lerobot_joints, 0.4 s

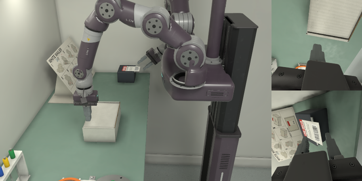R joints 84 46 54 74 -88 -49 100, 267 -525 953, 76 -2 -65, -65 2 -76, 45. L joints -6 49 12 97 -1 21 -82, 464 144 996, 0 1 -100, -100 -2 0, 0. Torso joints 887. Base. Camera 178 1079 1650, 7 -87 -48, -100 -7 -2
{"right_j1.pos": 83.6, "right_j2.pos": 45.5, "right_j3.pos": 53.6, "right_j4.pos": 73.7, "right_j5.pos": -88.2, "right_j6.pos": -49.1, "right_j7.pos": 99.5, "right_grip.pos": 48, "left_j1.pos": -6.4, "left_j2.pos": 49.3, "left_j3.pos": 12.2, "left_j4.pos": 97.4, "left_j5.pos": -0.9, "left_j6.pos": 21.4, "left_j7.pos": -81.8, "left_grip.pos": 0, "t1.pos": 887.4, "forward.pos": 0.0, "left.pos": 0.0, "turn_left.pos": 0.0}

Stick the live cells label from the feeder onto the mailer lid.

{"right_j1.pos": 80.0, "right_j2.pos": 47.6, "right_j3.pos": 53.5, "right_j4.pos": 71.7, "right_j5.pos": -84.1, "right_j6.pos": -48.5, "right_j7.pos": 99.6, "right_grip.pos": 32, "left_j1.pos": -6.4, "left_j2.pos": 49.3, "left_j3.pos": 12.2, "left_j4.pos": 97.3, "left_j5.pos": -0.8, "left_j6.pos": 21.4, "left_j7.pos": -81.9, "left_grip.pos": 0, "t1.pos": 887.5, "forward.pos": 0.0, "left.pos": 0.0, "turn_left.pos": 0.0}
